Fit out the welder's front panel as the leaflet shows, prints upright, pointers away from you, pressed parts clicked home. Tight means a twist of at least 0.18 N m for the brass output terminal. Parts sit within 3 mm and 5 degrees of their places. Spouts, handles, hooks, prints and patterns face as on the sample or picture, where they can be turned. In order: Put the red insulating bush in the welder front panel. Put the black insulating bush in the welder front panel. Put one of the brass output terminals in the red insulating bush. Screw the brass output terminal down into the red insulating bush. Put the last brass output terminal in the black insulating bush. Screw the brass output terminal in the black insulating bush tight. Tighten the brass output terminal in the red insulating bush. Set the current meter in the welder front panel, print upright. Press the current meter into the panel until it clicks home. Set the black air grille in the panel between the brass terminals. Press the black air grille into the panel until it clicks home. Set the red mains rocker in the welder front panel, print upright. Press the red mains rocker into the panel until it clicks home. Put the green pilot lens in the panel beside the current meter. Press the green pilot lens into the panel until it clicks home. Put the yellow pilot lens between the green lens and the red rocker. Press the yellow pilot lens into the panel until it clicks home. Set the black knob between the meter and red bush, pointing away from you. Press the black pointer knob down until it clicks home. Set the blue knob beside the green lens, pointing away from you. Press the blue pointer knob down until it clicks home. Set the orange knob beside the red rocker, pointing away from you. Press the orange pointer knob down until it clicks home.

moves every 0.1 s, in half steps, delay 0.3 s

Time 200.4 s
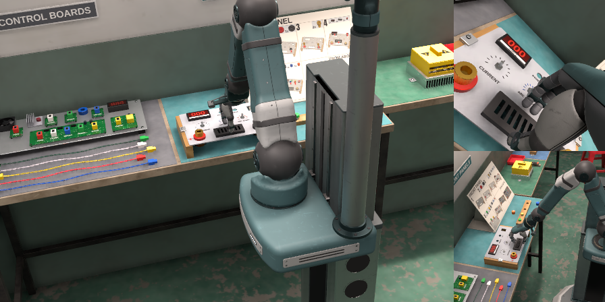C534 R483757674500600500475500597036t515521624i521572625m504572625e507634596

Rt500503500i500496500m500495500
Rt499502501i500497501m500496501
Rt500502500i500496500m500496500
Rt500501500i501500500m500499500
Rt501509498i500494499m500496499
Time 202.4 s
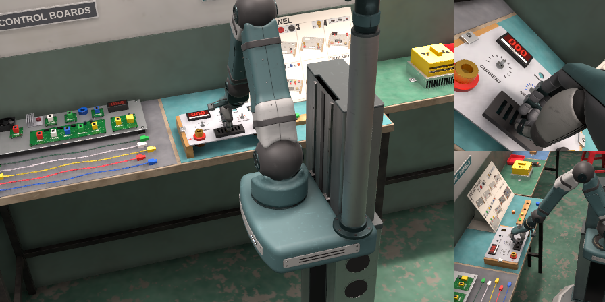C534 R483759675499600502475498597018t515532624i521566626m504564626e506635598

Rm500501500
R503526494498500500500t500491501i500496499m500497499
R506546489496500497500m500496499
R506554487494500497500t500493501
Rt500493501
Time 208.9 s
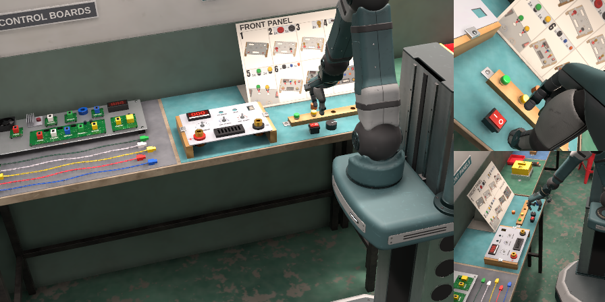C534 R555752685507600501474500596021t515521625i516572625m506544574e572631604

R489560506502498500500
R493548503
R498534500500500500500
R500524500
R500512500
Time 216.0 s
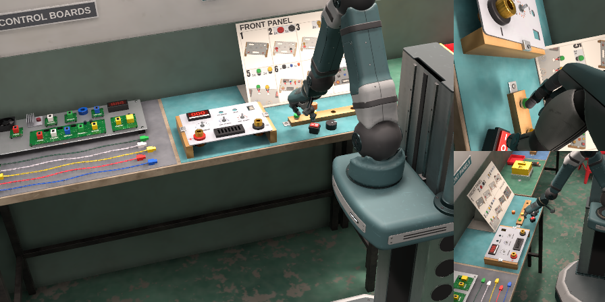C534 R545761687530590532426500568027t515518624i515576626m506544574e565635611

R503490468509488493500
R502488476
R502494488
hold
hold
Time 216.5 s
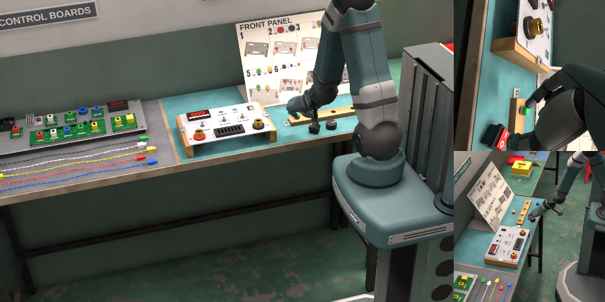C534 R544759680532581550416500554027t515518624i515576626m506544574e565633607

hold
B497500500
B488500500
B481500500
B482500500
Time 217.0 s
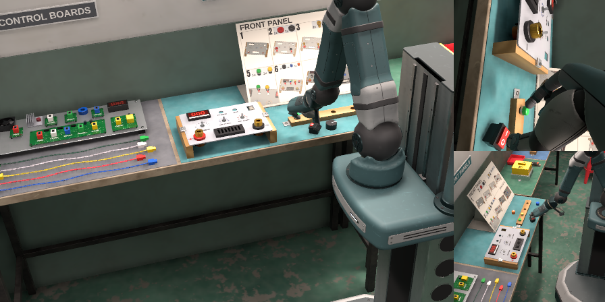C534 R545759679532581549416500554027t515518624i515576626m506544574e566633607

hold
hold
hold
hold
hold
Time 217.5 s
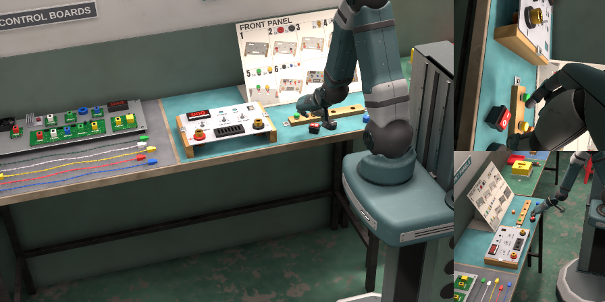C534 R551759680532581549416500554027t515518624i515576626m506544574e572633609

hold
R504514513500502500500
R508530526500504500500
R508546528500504500500
R505548521
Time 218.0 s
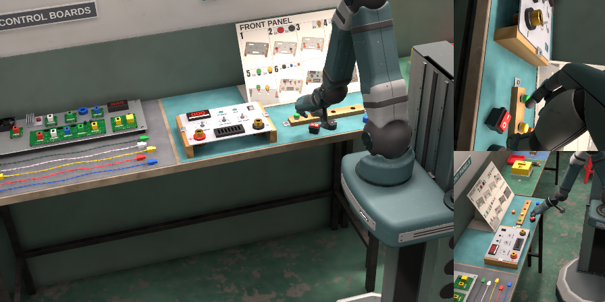C534 R551759681532581549416500554027t515518624i515576626m506544574e571633610

R505542509500502500500
R501530504
R500516500
hold
hold
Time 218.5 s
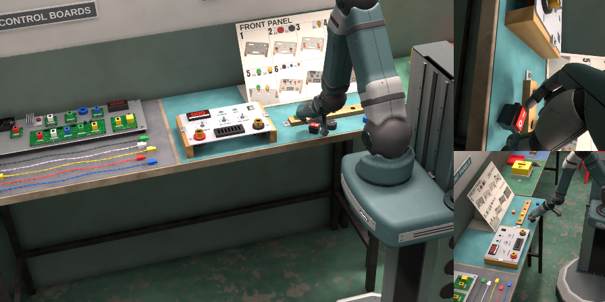C534 R552769686533581548417500556027t515518624i515576626m506544574e568641622

Rt500506500i500494500
hold
Ri500493500
Rt500504500i500493499
Rt500499500i500497499
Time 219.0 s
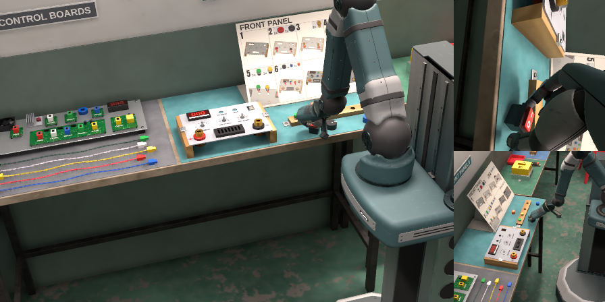C534 R552771686533581548417500556021t515522624i515572626m506544574e568641623

Rt500504499i500495499m500500499
Rt501509498i501492498m500500497
Rt501512498i501490498
Rm500500497
Ri501490498m500500497
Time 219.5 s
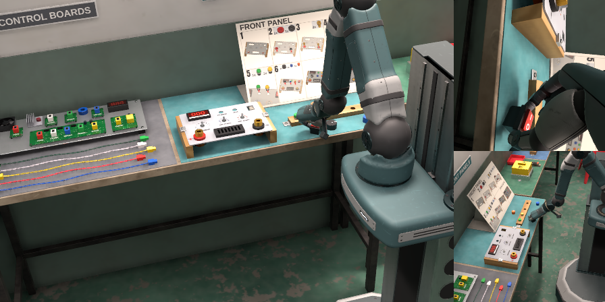C534 R552771686533581548417500556018t515523624i515569625m506544573e568641623

Rm500500497
Rm500500497
Rm500500497
hold
R500500502495504503500t500510498i502489498m500500497
R500500502491510507500
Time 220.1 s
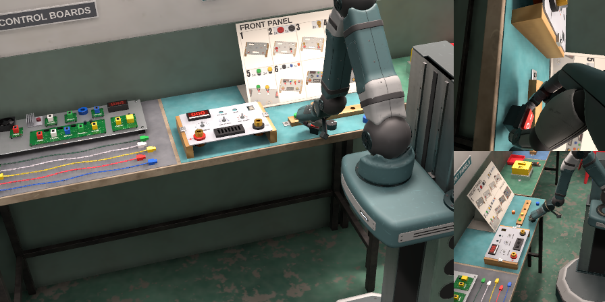C534 R552771686533581548417500556017t515524624i515569625m507544567e568641623

R502500502486514510500
R501500504484518514500m500501498
R501500504483522515500
R501500504483522515500
R501502504483524515500
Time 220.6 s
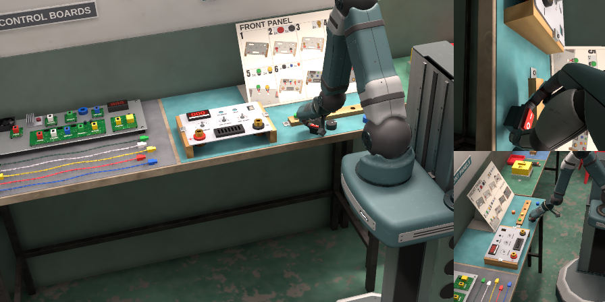C534 R552771686531587538423500564017t515524624i516569626m507544564e569640622

R503502505483526517500
R503502505485528518500
R504502503487528518500
R504502503487530518500
R506502503487530520500t503510498
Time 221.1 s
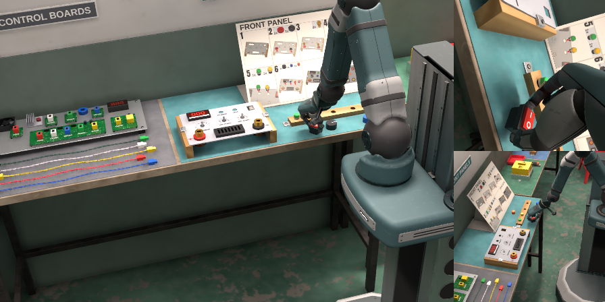C534 R552771686524595518439500579018t514524624i516569626m507545563e570639621

R506502501489532520500
R506504501490532521500
R506504501492534521500
R506502501492534521500
R506502501494534521500
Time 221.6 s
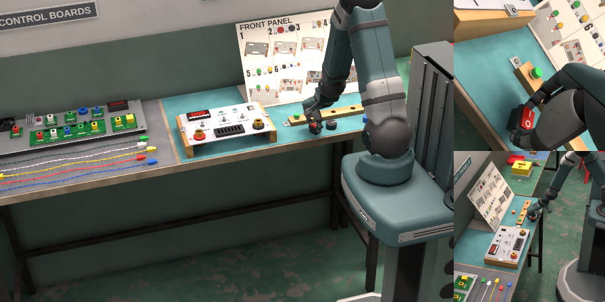C534 R552771686507600503466500594018t514524624i516569626m507545563e572639621

R504504499496532522500
R504504499497528520500
R504504499497522516500t502507499i500492498
R502502498499514508500t501502500i500497500
R502500498t500499500i500501500
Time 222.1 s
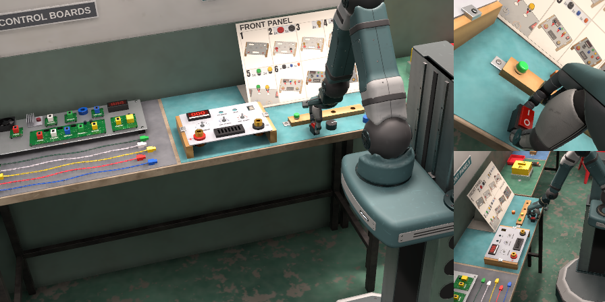C534 R553771686489599499493500600018t514524624i516569626m507545563e573639622

R500500498500500500500t500497500i501503500
Rt500495500i501505500
R500500500t500493500i500507500m500499505
Rt500496500i499504500m500499506
Rm500500506
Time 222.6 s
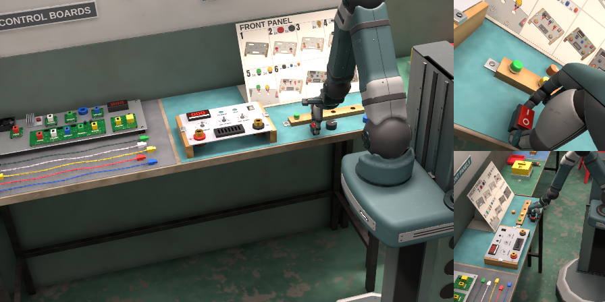C534 R553771686486599499496500600023t515521624i516573626m507545563e573639622

R498498500501494496500m500500506
R497498495502484488500m500500505
R497498495503476484500m500499504
R496500497503474482500
R496500499502480486500
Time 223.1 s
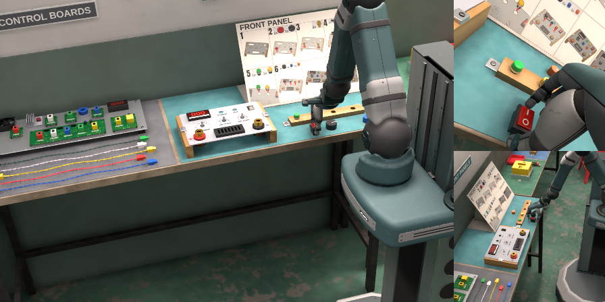C534 R553771686490599499491500600028t514517624i515577626m507544572e573639621

R498500500
R500500500500496498500
R500500500t501501500i500497500
Rt501505500i500494500
Ri500494500
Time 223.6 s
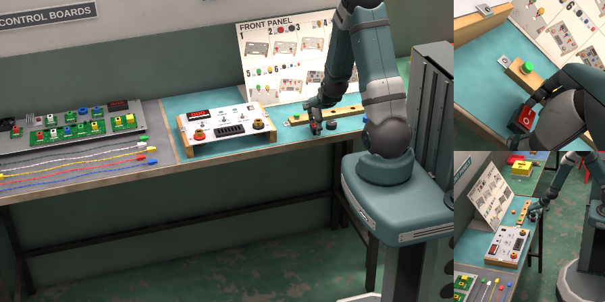C534 R553771686500600500477500597028t515517624i515576626m507543574e572639621

Rt500505500i500493500
Rt500504500i500493500
Rt500504500i500493500
Rt500504499i500494498
Rt501512497i502487496m500500498
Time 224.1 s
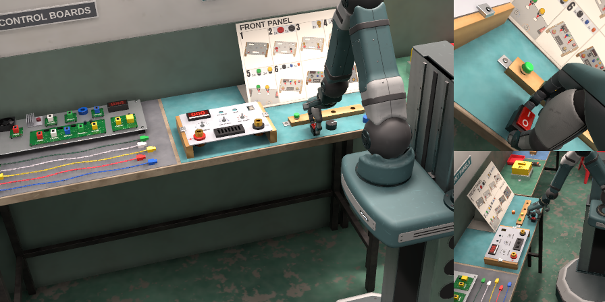C534 R553771686500600500477500597019t515522624i515569626m507543574e572639621

Rt501520495i503480493m500500497
Rt501522494i503480493m500500497
Rt501522494i503479493m500500497
Rt502522494m500500497
Rm500500497
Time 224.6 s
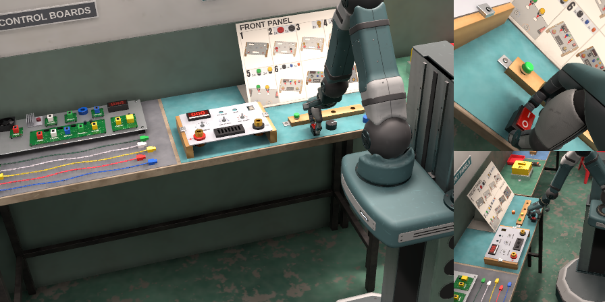C534 R553771686500600500477500597016t515523624i515566625m507543571e572639621

Rm500500497
R499488504
R498472510m500500497
R493460531
R484456560
R477458587m500501498
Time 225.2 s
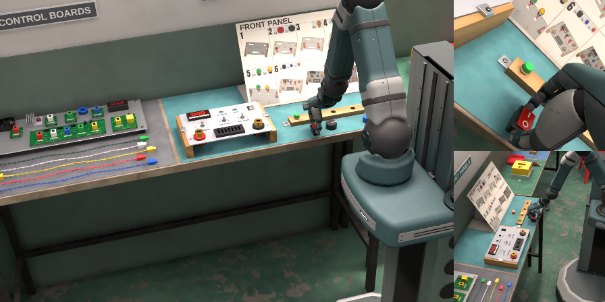C534 R552768687500600500477500597016t515523624i515566625m507543566e573638619

R473462601
R475468601
R476472593
R481478578
R485484556
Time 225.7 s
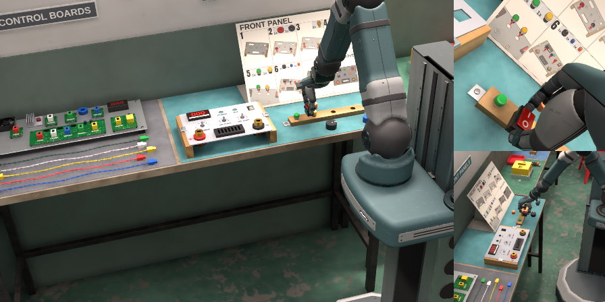C534 R547759705500600500477500597017t515523624i515566625m507544563e572640623

R493490531
hold
R500498502
hold
hold
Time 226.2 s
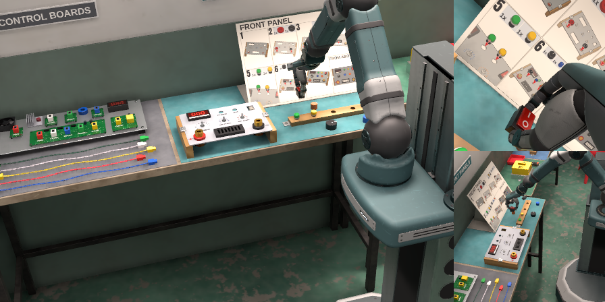C534 R543754721500600500477500597017t515523624i515566625m507544563e570645628

B504500500
B516500500
B532500500
B546500500
B555500501
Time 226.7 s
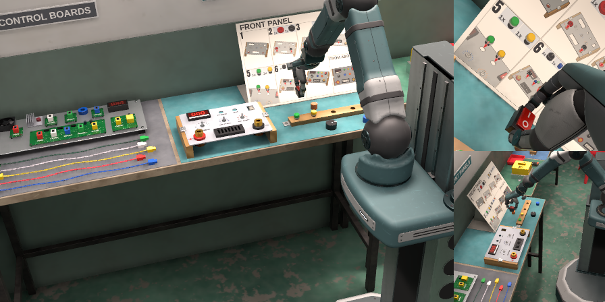C534 R542754720499600500477500597017t515523624i515566625m507544563e568645628

B560500501
B559500501
B554500500
B544500500
B531500500
